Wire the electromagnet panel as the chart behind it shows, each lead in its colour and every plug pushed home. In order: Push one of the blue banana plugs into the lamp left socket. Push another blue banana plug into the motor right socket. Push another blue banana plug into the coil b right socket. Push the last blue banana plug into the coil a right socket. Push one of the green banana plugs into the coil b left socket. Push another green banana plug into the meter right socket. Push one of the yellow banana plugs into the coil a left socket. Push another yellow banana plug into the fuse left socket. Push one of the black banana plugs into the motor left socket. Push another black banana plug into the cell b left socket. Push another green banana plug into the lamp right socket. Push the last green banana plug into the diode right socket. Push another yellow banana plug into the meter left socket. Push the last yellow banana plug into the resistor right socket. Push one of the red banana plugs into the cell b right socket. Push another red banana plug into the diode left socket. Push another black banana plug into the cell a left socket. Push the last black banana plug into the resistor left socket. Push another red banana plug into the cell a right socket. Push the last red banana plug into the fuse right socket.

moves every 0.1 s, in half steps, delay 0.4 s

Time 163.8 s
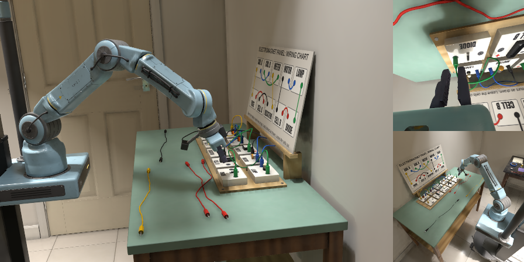C516 R516611547535594507481500598019e433528577

R474482484490472522500
R471482482488472524500
R469484478487472523500
R467490474486470520500
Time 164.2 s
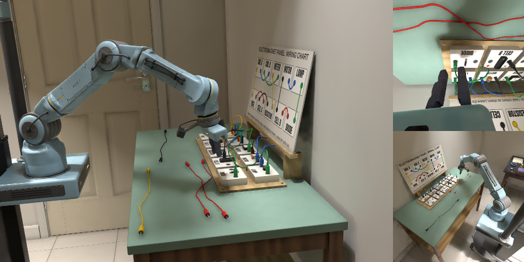C516 R511605545515599506462500592021e434529578

R463492470485470521500
R462496464484472520500
R462498461482472519500
R458502456482472519500e497494513
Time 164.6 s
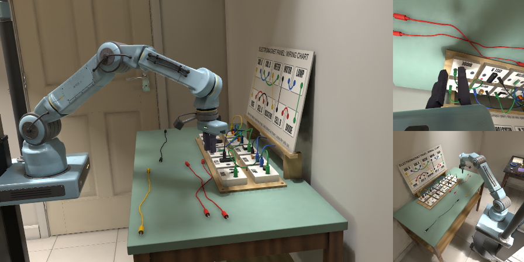C516 R504601541498600498443501582021e435530578

R455506454482472516500
R453510449480472515500
R453512444479472514500
R452516441479472514500
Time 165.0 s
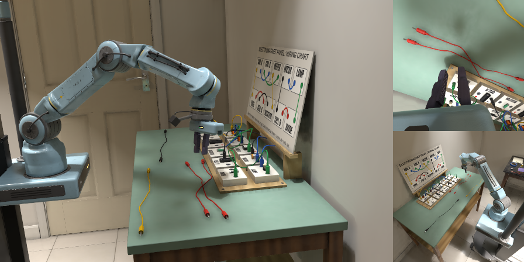C516 R496600533485598484427500568021e434529578

R448520437477472512500
R448524434477472510500
R446526433477472510500
R446532430475472508500
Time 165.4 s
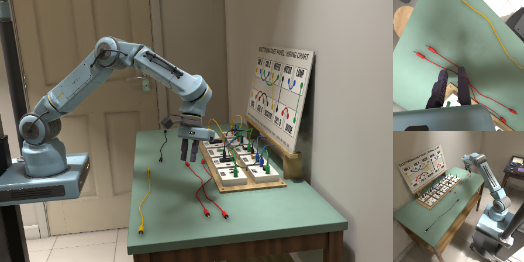C516 R486603521480592466414500551021e433526580

R447534432477472507500
R447536432475472506500
R449538433473472504500
R452538438475472503500
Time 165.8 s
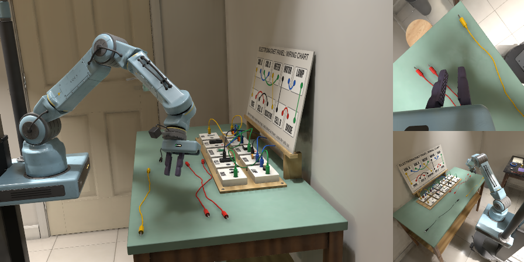C516 R474608507482583447405500532021e431524580

R457540442476474501500
R462536451479478501500
R469532462482480501500
R477526468486486499500
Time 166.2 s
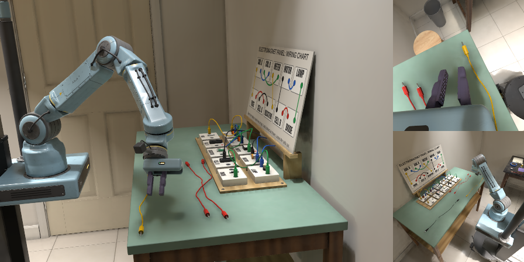C516 R463616492492570429401500511021e433527581

R483524476491492498500
R490520484496496499500
R493514492
hold
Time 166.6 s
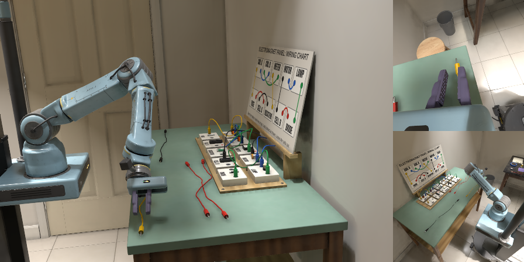C516 R456623482504560420400500495021e447546591

R498502499
hold
R500502500
hold
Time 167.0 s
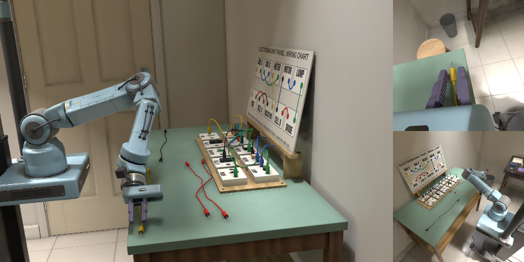C516 R454626479507557418400500492021e452560594

hold
R509506502500500500496
R516512505
R512516504
R506516502
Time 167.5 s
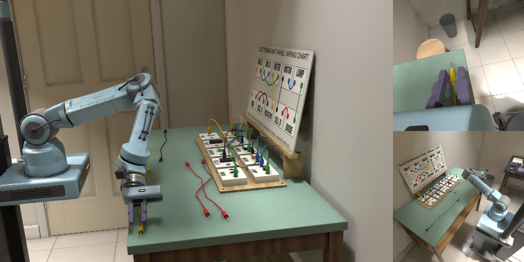C516 R454627479506557418400500492021e453560593

R503514500
R503514500
R503512500502502501500
R502510501
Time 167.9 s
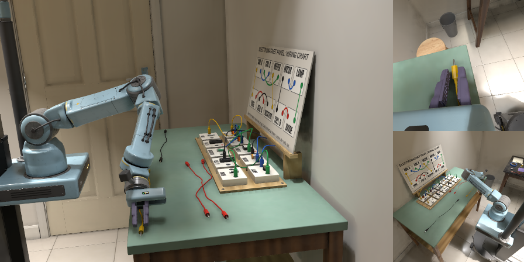C516 R456629480506557418400500493017e453562594

R500504500500500500500
R500504500499500502483
R498504499500500500500
hold
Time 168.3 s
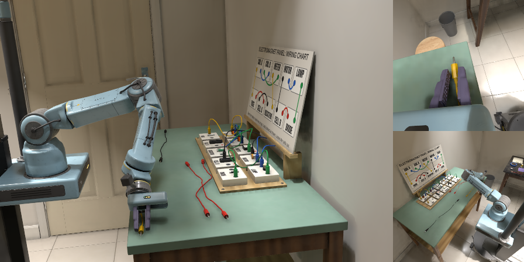C516 R457632480505558419400500493017e453564593

hold
R497504500
hold
hold
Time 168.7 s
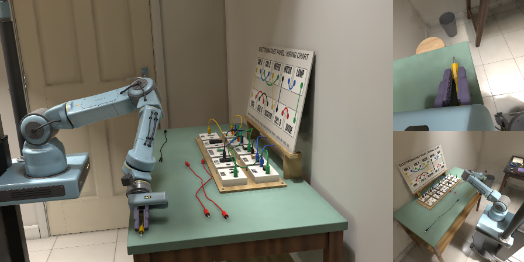C516 R457632480506557418400500493012e454564594

hold
R502492510504504501500
R508480522507508501500
R515470533512514502500
R520470542516520500500
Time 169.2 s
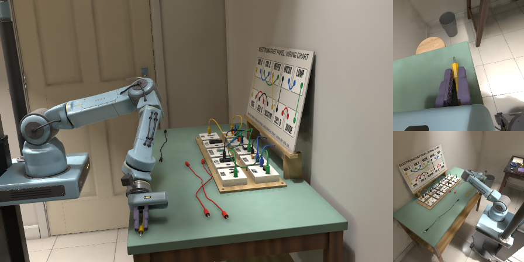C516 R457632480506557418400500493011e454565594

R527462553520524498500e432384450
R533458568523528498500e436406461
R540456584525530497500
R542454591524530496500
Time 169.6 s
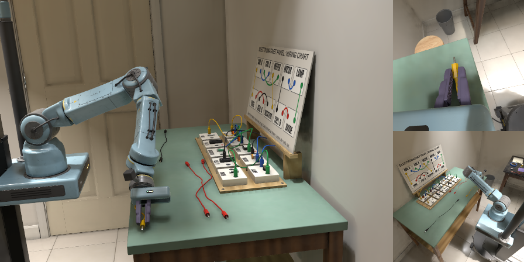C516 R459629484501561421400500499011e449551591

R546456596523530493500
R547458597523530493500
R547460597523528493500
R548462600522528492500
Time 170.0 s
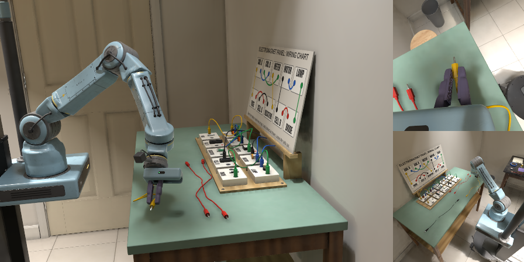C516 R465620498487573433402500519011e436530583

R549466599518528491500
R549466599518526491500
R552468601519526489500
R549468599517528488500
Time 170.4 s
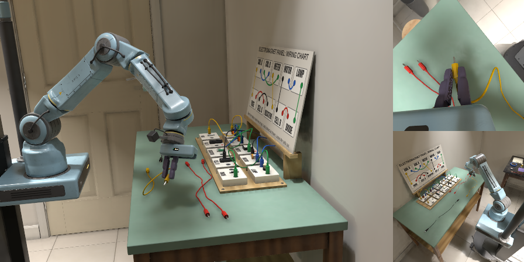C516 R474611519479584450408500539011e431523586

R552472601517528488500
R552472601516526487500
R553474600517526485500
R553476600515528484500
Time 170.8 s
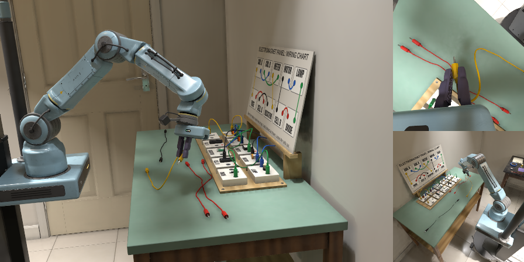C516 R485603541477591466418500557011e431522591

R555480598514530483500
R555482601515530481500
R555484598514530480500
R555488594512530479500
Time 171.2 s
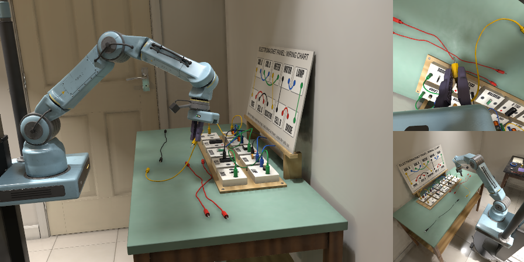C516 R496597563481597482431500572011e432522596

R552494588510530478500
R550496581510530478500e504506539
R549500576509530476500
R547506572509530476500
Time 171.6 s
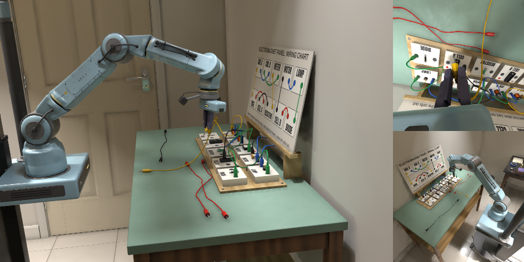C516 R507593584493600495449500586011e434524603

R544510564506530477500
R542514560504530475500
R543524558504524470500
R547532556502516466500
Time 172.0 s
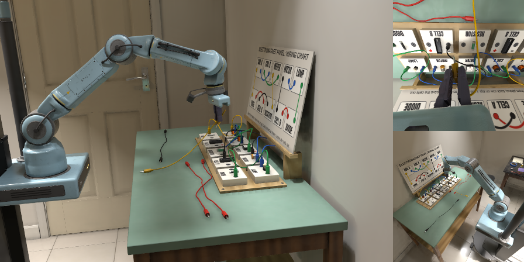C516 R519592603509600503469500595011e434525611

R545542549502508463500
R541550541502502463500
R534556528502500468500
R531562520502500478500
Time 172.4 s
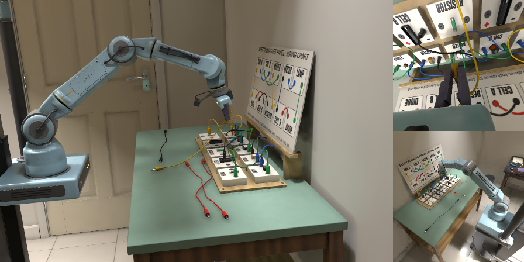C516 R528595617529596503490500599011e434527619

R524556509500500487500
R516546503
R509530502
R506518499
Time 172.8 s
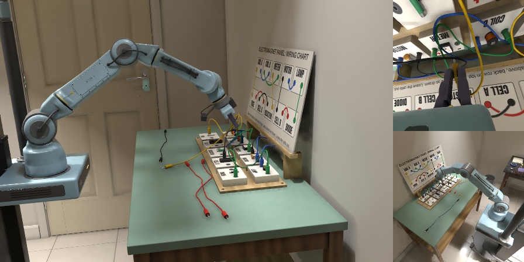C516 R537606626552585504493500600011e435530625

hold
hold
hold
hold
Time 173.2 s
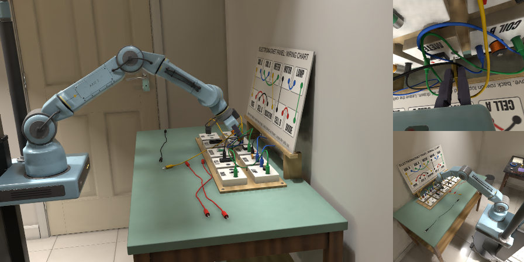C516 R541615627557582504493500600011e439536625

R500502500
hold
hold
hold
R499508504
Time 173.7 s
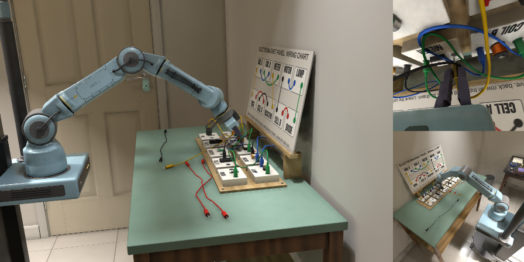C516 R541616627557582504493500600011e440537625

R498514509
R499512507
R503504505
R513500513
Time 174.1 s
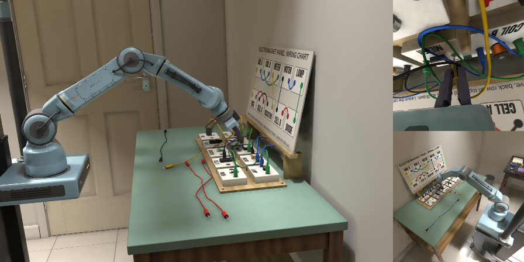C516 R541617627557582504493500600011e440537625

R521500522
R524500527
R524500527
R526500529
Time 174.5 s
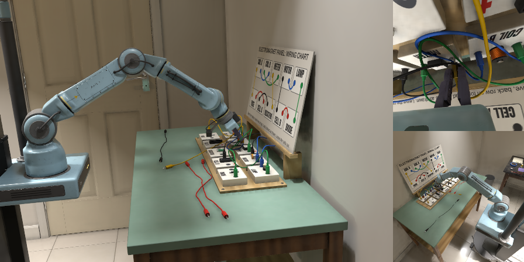C516 R542618629557582504493500600011e440538626

R524502527
R515500517
hold
hold
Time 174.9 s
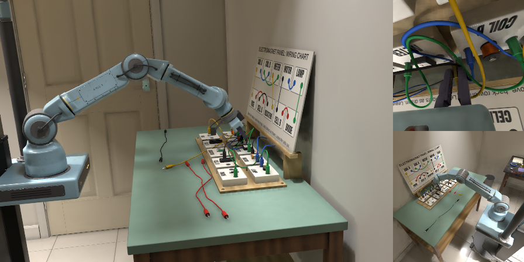C516 R547618635557582504493500600011e442544629

R500500500
R493498489
R486496476
R482494468
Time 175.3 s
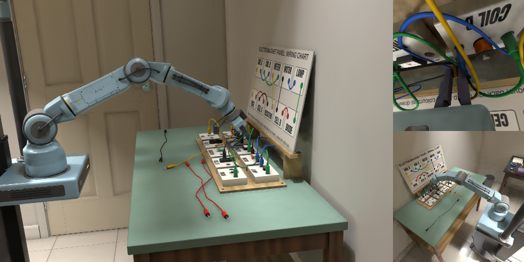C516 R549618637557582504493501600011e444548631

R482494468
R482494475
R481498482
R481496485
